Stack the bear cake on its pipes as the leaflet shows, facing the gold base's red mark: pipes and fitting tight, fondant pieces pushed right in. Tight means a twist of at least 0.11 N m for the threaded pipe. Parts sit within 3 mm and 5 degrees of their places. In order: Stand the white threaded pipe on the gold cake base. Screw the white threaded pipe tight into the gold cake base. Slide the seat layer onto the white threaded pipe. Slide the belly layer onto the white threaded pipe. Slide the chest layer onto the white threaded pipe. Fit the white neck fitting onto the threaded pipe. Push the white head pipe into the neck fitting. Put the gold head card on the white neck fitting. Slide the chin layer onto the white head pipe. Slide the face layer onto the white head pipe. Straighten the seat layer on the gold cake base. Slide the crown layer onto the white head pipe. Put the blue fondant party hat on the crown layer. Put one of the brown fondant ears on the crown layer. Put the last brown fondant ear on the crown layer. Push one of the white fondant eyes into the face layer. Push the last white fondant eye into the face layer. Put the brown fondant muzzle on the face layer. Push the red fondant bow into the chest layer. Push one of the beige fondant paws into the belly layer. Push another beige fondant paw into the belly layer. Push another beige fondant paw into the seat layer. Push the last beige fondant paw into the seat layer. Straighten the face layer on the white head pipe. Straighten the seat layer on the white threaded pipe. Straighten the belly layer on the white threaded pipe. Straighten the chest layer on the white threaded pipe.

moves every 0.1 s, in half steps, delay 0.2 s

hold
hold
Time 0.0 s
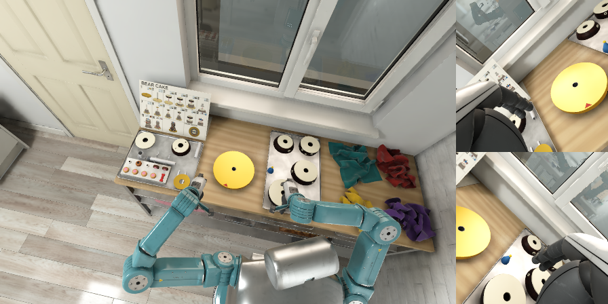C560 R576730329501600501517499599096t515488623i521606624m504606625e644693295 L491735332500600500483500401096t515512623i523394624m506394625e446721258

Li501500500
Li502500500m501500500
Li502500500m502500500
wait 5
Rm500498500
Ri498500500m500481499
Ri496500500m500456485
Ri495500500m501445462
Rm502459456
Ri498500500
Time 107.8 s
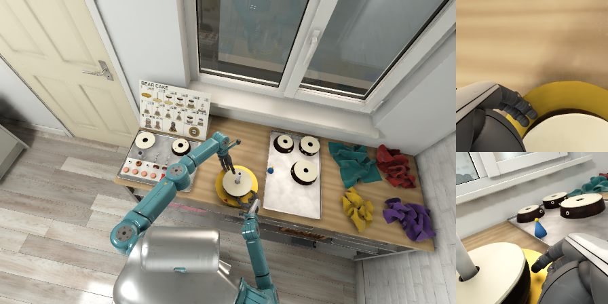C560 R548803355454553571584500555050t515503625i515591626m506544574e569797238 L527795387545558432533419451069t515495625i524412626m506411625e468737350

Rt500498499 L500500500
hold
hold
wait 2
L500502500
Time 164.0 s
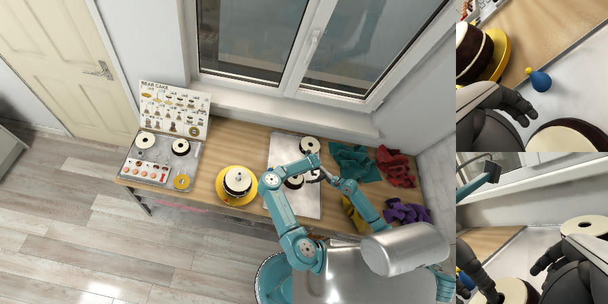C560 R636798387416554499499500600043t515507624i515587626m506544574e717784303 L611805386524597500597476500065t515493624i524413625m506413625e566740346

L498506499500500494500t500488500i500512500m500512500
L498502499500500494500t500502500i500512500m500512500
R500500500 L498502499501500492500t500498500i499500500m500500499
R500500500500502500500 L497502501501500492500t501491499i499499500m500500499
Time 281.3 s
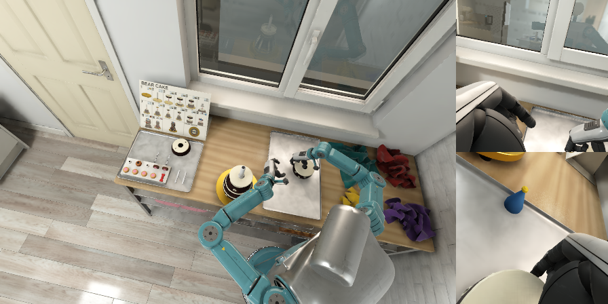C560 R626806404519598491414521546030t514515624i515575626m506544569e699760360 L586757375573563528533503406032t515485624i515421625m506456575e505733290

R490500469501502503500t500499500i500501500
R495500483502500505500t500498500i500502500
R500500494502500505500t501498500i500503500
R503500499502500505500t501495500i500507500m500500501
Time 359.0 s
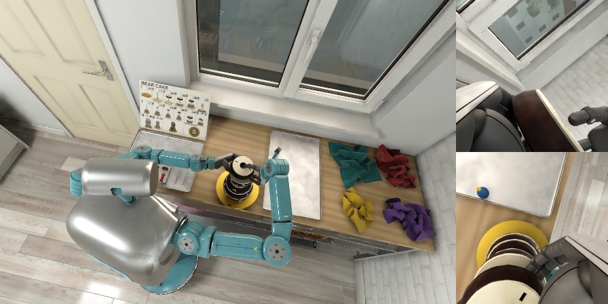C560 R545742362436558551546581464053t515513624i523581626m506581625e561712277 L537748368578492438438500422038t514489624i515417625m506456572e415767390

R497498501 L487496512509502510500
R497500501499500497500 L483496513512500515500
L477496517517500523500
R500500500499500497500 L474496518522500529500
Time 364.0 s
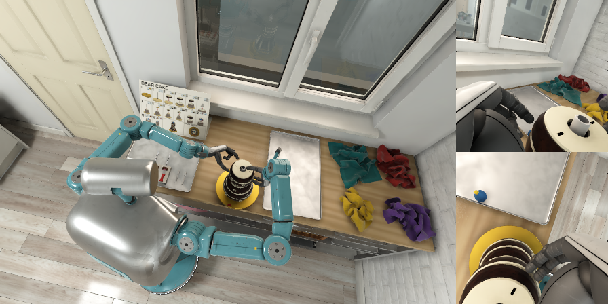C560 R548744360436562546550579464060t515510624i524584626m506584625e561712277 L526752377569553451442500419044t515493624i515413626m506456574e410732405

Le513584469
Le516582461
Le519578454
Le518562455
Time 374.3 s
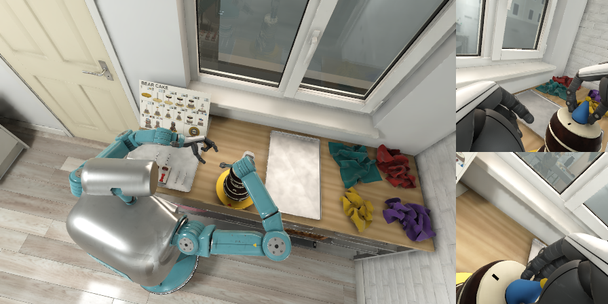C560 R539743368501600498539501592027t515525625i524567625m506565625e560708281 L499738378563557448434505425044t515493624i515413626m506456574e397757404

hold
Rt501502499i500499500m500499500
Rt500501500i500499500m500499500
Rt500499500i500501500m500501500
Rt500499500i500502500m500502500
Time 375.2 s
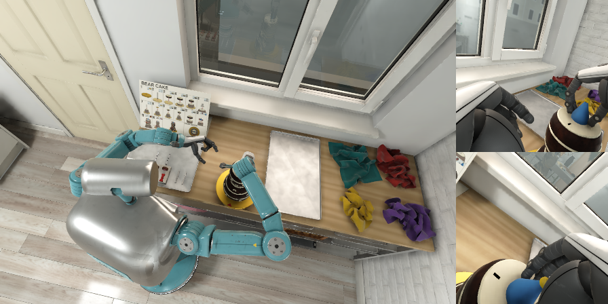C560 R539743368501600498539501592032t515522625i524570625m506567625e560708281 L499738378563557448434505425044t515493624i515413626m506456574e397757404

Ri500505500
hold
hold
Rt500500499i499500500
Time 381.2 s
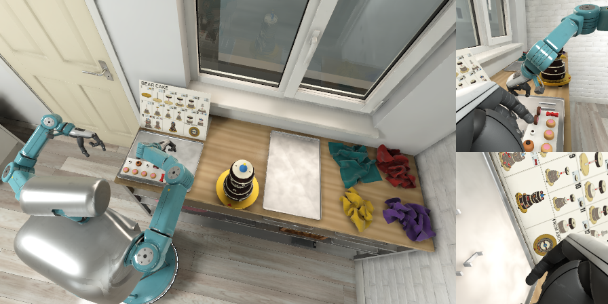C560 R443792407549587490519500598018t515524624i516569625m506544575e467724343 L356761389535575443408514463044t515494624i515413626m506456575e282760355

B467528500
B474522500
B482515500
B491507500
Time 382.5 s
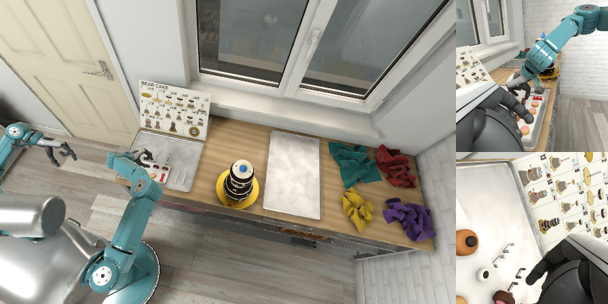C560 R416792394549587490519500598018t515524624i516569625m506544575e440724330 L330761375535575443408514463044t515494624i515413626m506456575e255761342

Re518572492
Re510572489
Re504572489
Re497572486
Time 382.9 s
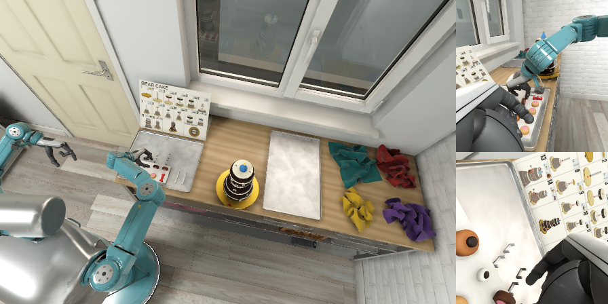C560 R416792394549587490519501598018t515524624i516569625m506544575e443734329 L329761375535575443408514463044t515494624i515413626m506456575e255761342

R500502500e488570485
Re483566483
Re476564483
R500502500e471560481
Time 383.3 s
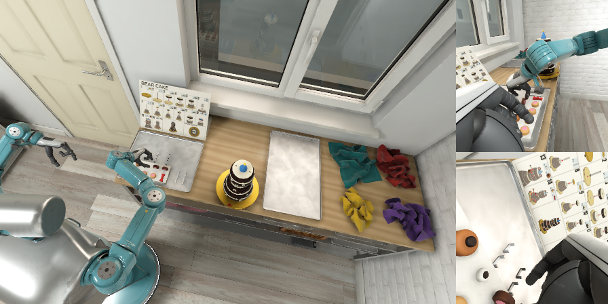C560 R416792394549587490519500598018t515524624i516569625m506544575e443749326 L329761375535575443408514463044t515494624i515413626m506456575e255760342

Re470552483
hold
hold
hold
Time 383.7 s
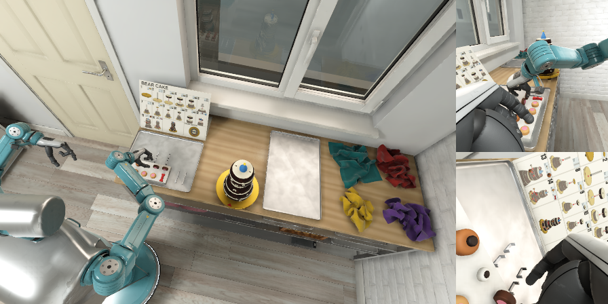C560 R416792394548587490519500598018t515524624i516569625m506544575e437762322 L329761375535575443408514463044t515494624i515413626m506456575e255760342

R508512501
R517528500501498498500e521498495
R526542499e534494495
R528544499e531498492
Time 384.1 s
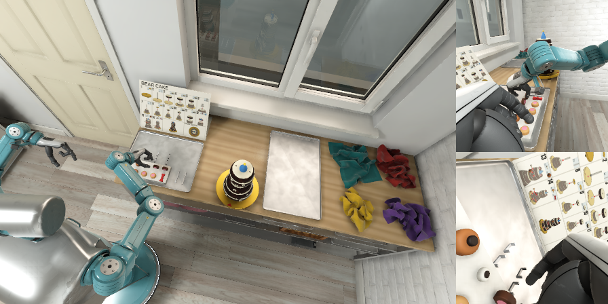C560 R417793394549587491519500598018t515524624i516569625m506544575e437763321 L329761375535575443408514463044t515494624i515413626m506456575e255760342

R522536499e520506492
R513522498e511506493
R505510498
hold
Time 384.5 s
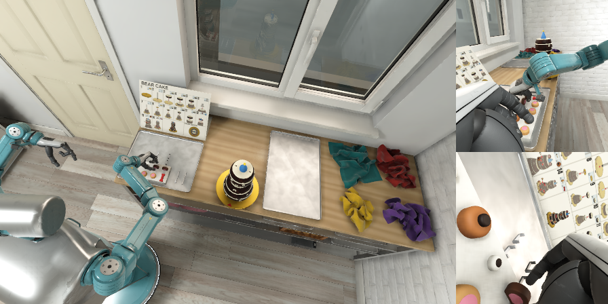C560 R422802394550586491518500598018t515524624i516569625m506544575e443763320 L329761375535575443408514463044t515494624i515413626m506456575e255761342

R500500500
Rt500503500i500498500
Rt500505500i500496500
Rt500505500i500496500
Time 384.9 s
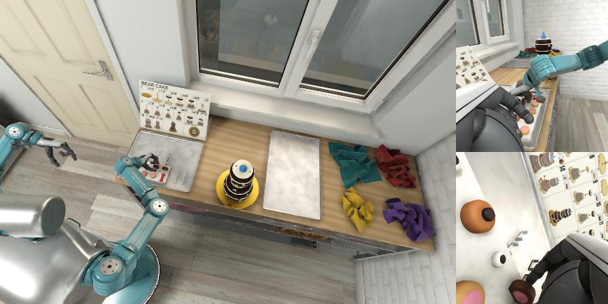C560 R423803394550586491518500598018t515524624i516569625m506544575e443763319 L329761375535575443408514463044t515494624i515413626m506456575e255761342

Rt500505500i500495500
Rt500504500i500495500
Rt500504500i500495500
Rt499504500i500495500
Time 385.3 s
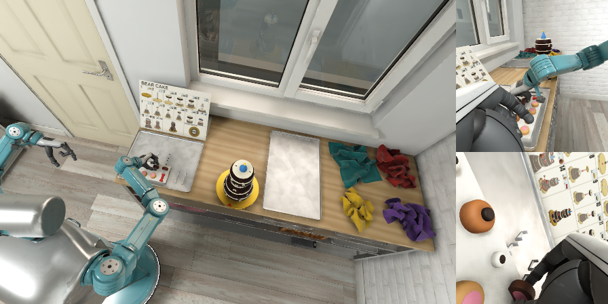C560 R423803394550586491518500598008t516531625i516563625m506544575e443763319 L329761375535575443408514463044t515494624i515413626m506456575e255761342

Rt499505500i500495500
Rt500505500i501495500
Rt500501500i500498500
Rt501504498i501495498m500500498
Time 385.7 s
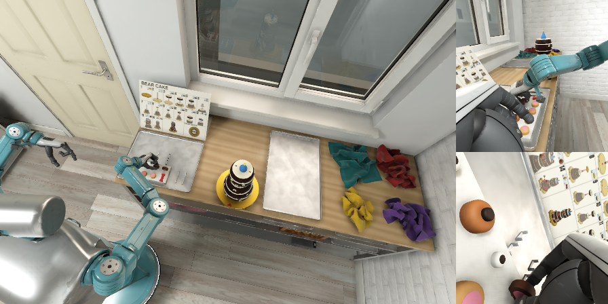C560 R423803394550586491518500598002t515534625i516559626m506544575e443763319 L329761375535575443408514463044t515494624i515413626m506456575e255761342

Rt501505498i501494498m500500497
Rt501508498i501493498m500500497
Rm500500497
Rt500507498m500500497
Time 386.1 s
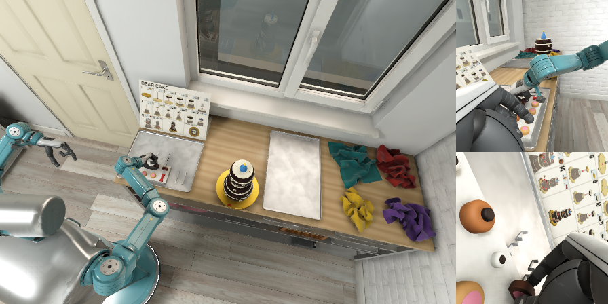C560 R423803394550586491518500598001t515535624i516558625m506544572e443763319 L329761375535575443408514463044t515494624i515413626m506456575e255761342

Rm500500497
hold
Rm500500497
hold
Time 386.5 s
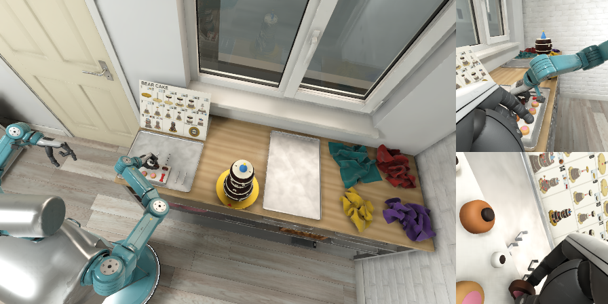C560 R423803394550586491518500598000t515536624i516558626m506544569e443763319 L329761375535575443408514463044t515494624i515413626m506456575e255761342

R500498500
R500492500
R500478500
R502466501
R511456498
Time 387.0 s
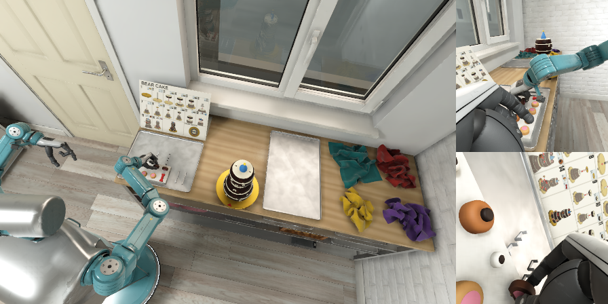C560 R423802394550586491518500598000t515536624i516558626m506544567e443763319 L329761375535575443408514463044t515494624i515413626m506456575e255761342

R530448494
R557442489500504500500
R587438482500506500500
R607434479500506500500
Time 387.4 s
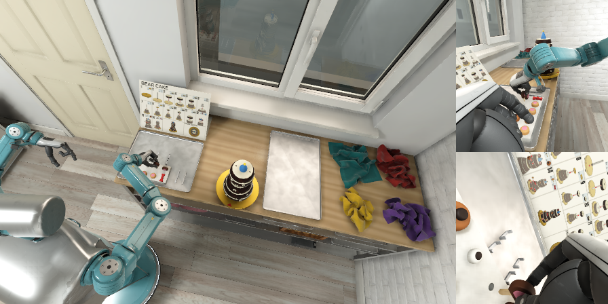C560 R426793394550586491518500598000t515536624i516558626m506544567e447760320 L329761375535575443408514463044t515494624i515413626m506456575e255761342

R616434478500506500500e577466468
R614436477498508499500e571464468
R610438478498508499500e563466467
R610440478500508500500e557468465
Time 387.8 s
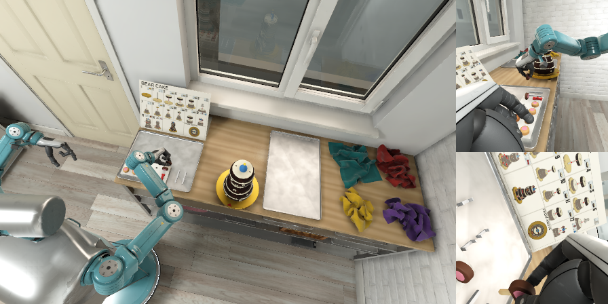C560 R447779389549587489522499597000t515536624i516558626m506544567e462754314 L329761375535575443408514463044t515494624i515413626m506456575e255761342

R612436476500508500500
R615434475501508498500
R617434476501506498500
R619436477500506500500t502506499
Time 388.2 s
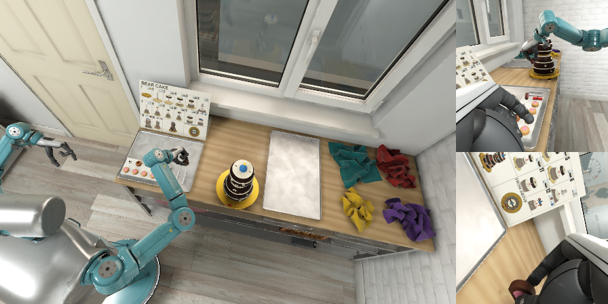C560 R471766384548586486528500596000t515536624i516558626m506544567e475747307 L329761375535575443408514463044t515494624i515413626m506456575e255761342

R619436477500508500500
R616436478501508498500
R617434476501508498500
R612436476500506500500e516448485
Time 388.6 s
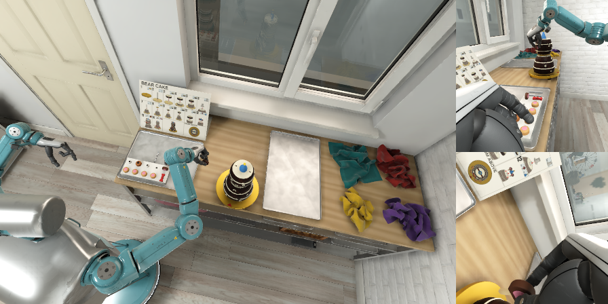C560 R500750378548586483534500594001t516535625i516558626m506544567e484737299 L329761375535575443408514463044t515494624i515413626m506456575e255761342

R603442479500506500500
R583454483501506498500
R559468489
R534480493
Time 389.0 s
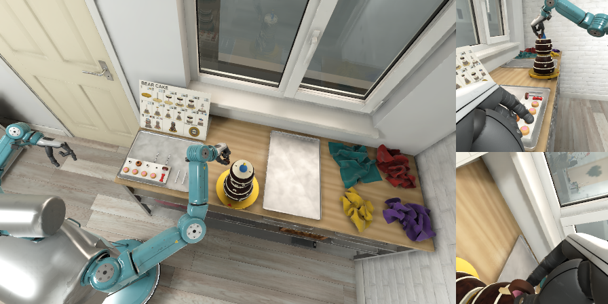C560 R521738374547586481538500593001t516535625i516558626m506544567e486729297 L329761375535575443408514463044t515494624i515413626m506456575e255761342

R514492497
hold
R499500502
Rt500506498
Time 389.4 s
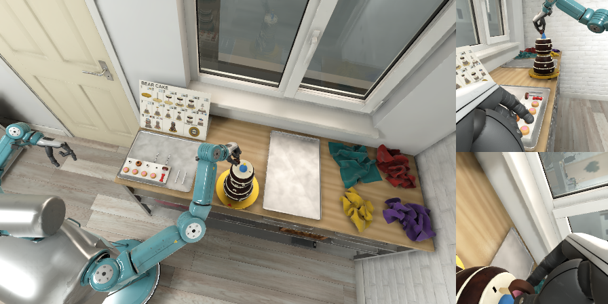C560 R530734372547586481539499592001t516535625i516558626m506544567e486725297 L329761375535575443408514463044t515494624i515413626m506456575e255761342

hold
hold
R500502500
R500506500
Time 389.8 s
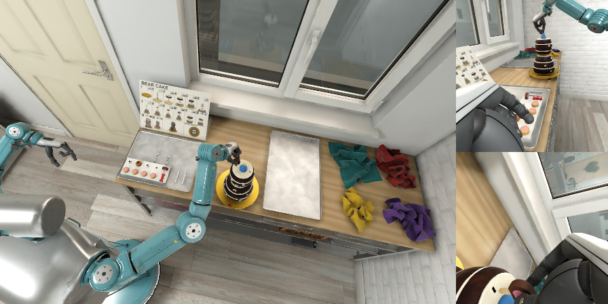C560 R530734372547586481539499592001t516535625i516558626m506544567e486725297 L329761375535575443408514463044t515494624i515413626m506456575e255761342

R502508501499498502500
R502510501499496502500
R500510500
R500512500
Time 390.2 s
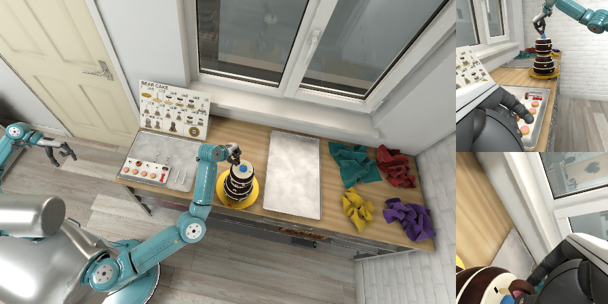C560 R530735372547586481538500592001t516535625i516558626m506544567e486726297 L329761375535575443408514463044t515494624i515413626m506456575e255761342

R500512500
R500512500
R500510500
R500510500
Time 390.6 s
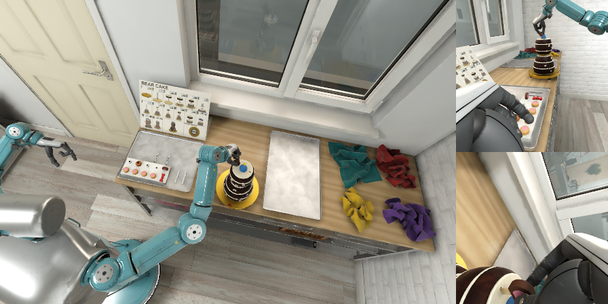C560 R530737372547586481537500593001t516535625i516558626m506544567e486727296 L329761375535575443408514463044t515494624i515413626m506456575e255761342

R500512500
R500512500
R500510500
R500510500
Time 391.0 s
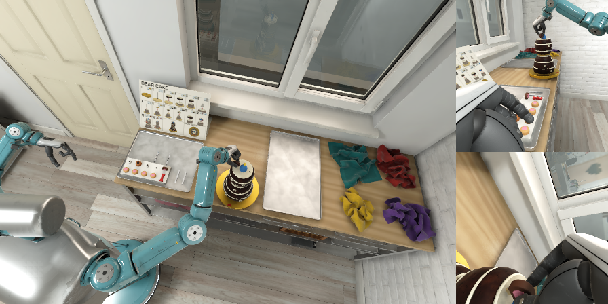C560 R530740372547586481537500593001t516535625i516558626m506544567e487729296 L329761375535575443408514463044t515494624i515413626m506456575e255761342

R500510500
R500508500
hold
R500500500
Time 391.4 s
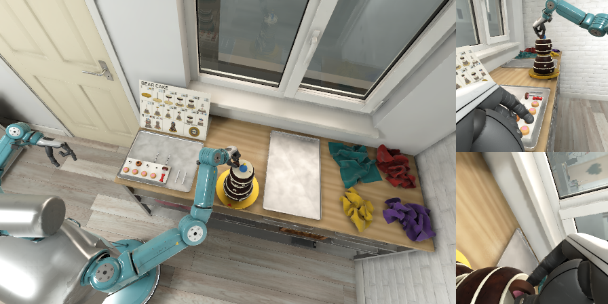C560 R530742372547586481537500593001t515535625i516558626m506544567e487730295 L329761375535575443408514463044t515494624i515413626m506456575e255761342

hold
hold
hold
hold
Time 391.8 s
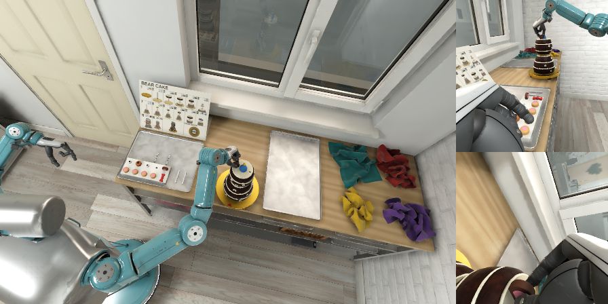C560 R530742372547586481537500593001t515535625i516558626m506544567e487730295 L329761375535575443408514463044t515494624i515413626m506456575e255761342

R502500501
Rt500505498i501495498
Rt500502499i500498499
Rt500499500i500501500
Ri500501500
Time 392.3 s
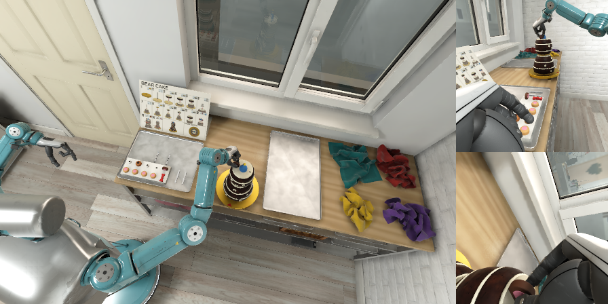C560 R530742372547586481537500593001t515535624i516558625m506544567e487730295 L329761375535575443408514463044t515494624i515413626m506456575e255761342

Rt500498500i500502500
Rt500498500i499503500
Rt500496500i499505500
Rt500493500i499508500m500500502
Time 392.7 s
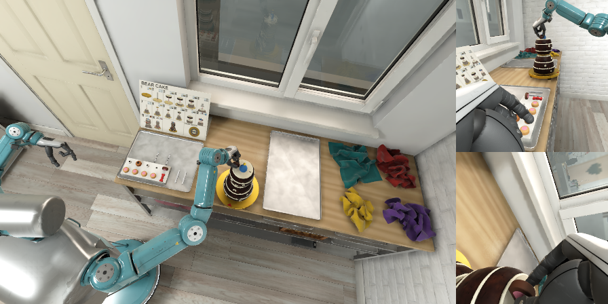C560 R530742372547586481537500593004t515533625i516559626m506544567e487730295 L329761375535575443408514463044t515494624i515413626m506456575e255761342

Rt500495500i500506500m500501504
hold
Rm500500502
Rm500500502
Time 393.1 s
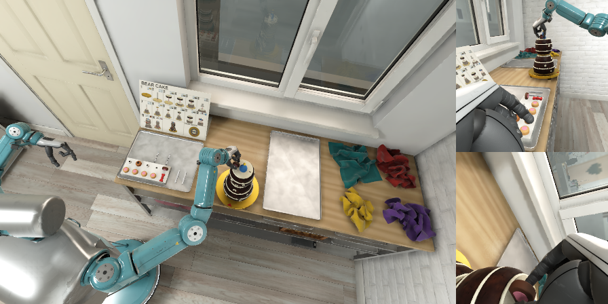C560 R530742372547586481537500593014t515527625i515567626m506545569e487730295 L329761375535575443408514463044t515494624i515413626m506456575e255761342

Rm500500502
R496492501m500500502
R490484505t500499500i499501500m500500502
R471482511500498500500t500498500i499502500
R450490514i500502500m500499501
R429512515500496500500m500499501
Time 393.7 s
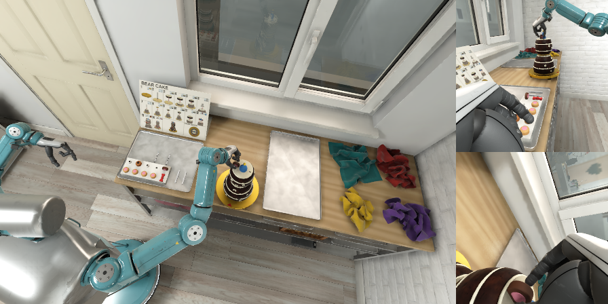C560 R529740373547586481537500593015t515527625i515568626m506544573e486729296 L329761375535575443408514463044t515494624i515413626m506456575e255761342

R416534517
R406550519498496499500
R397560521498494499500
R393564521499492502500
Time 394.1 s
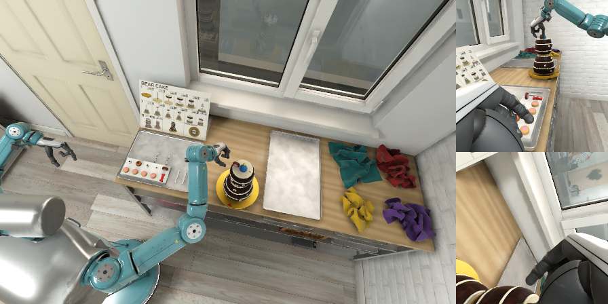C560 R515742376548586483535500594017t515525625i515569626m506544574e485733297 L329761375535575443408514463044t515494624i515413626m506456575e255761342

R393564519499494502500
R393562519499494502500e475532523
R393562521500494500500
R395562520500494500500
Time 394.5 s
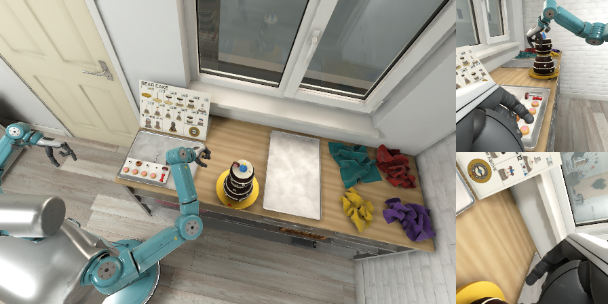C560 R492756380548586484531500595017t515525625i515569626m506544574e481742301 L329761375534575443408514463044t515494624i515413626m506456575e255761342

R395562522499494502500
R395562520499494502500
R393564519500494500500
R397562521500494500500
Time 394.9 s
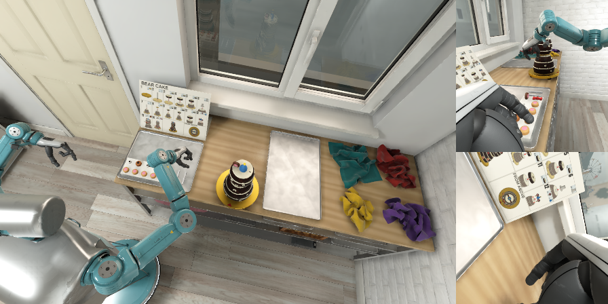C560 R469769385549586487526500596017t515525625i515569626m506544574e473749307 L329761375534575443408514463044t515494624i515413626m506456575e255761342

R402558520500494500500e445524529
R404556519500494500500
R405554517502494501500
R423546513502494501500
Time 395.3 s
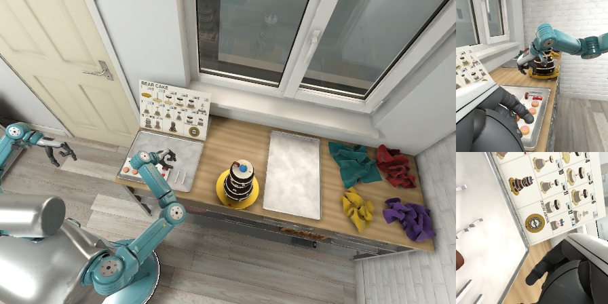C560 R447782389549586488522500598017t515525625i515569626m506544574e461756314 L329761375534575443408514463044t515494624i515413626m506456575e255761342

R450530510
R475516506
hold
hold
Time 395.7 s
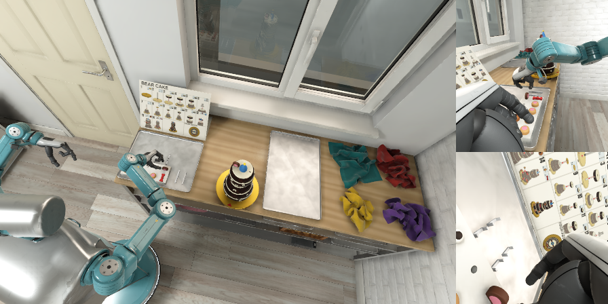C560 R431791392550586491519500598017t515525625i515569626m506544574e450760318 L329761375534575443408514463044t515494624i515413626m506456575e255761342

hold
R504506499
R509516499
R516530497
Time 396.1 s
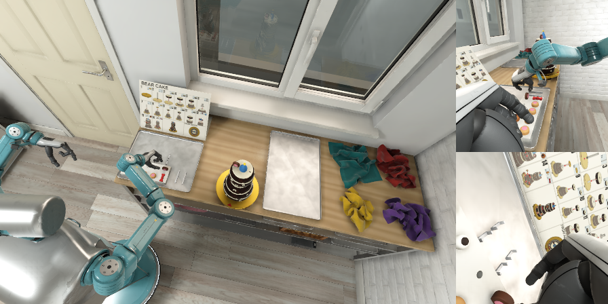C560 R430792392550586491518500598017t515525625i515569626m506544574e449760318 L329761375535575443408514463044t515494624i515413626m506456575e255761342

R522538497
R522538497499498502500
R520532497
R511522498
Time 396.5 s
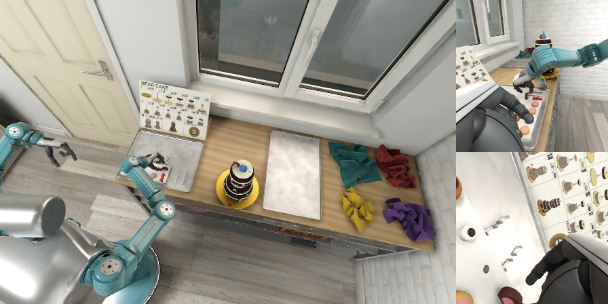C560 R433798392550586491518500598017t515525625i515569626m506544574e451763316 L329761375535575443408514463044t515494624i515413626m506456575e255761342

R507512498
hold
R502502501
Rt501504500i500496500
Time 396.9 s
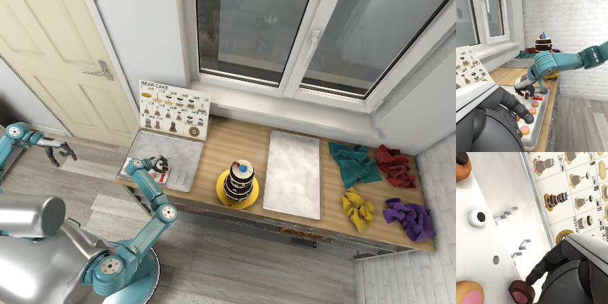C560 R436803392549587491518500598017t515525625i515569626m506544574e453765314 L329761375535575443408514463044t515494624i515413626m506456575e255761342

Rt501506500i500494500
Rt500506500i500494500
Rt500505500i500494500
Rt499504500i500494500
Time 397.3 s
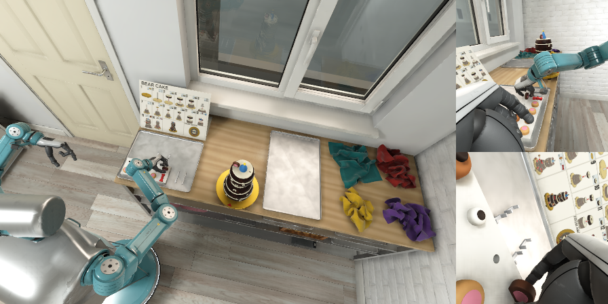C560 R436803392549587491518500598012t515528625i515566626m507544574e453765314 L329761375535575443408514463044t515494624i515413626m506456575e255761342

Rt500504500i501494500
Rt500505500i501493500
Rt500505500i501493500
Rt500503499i500495498
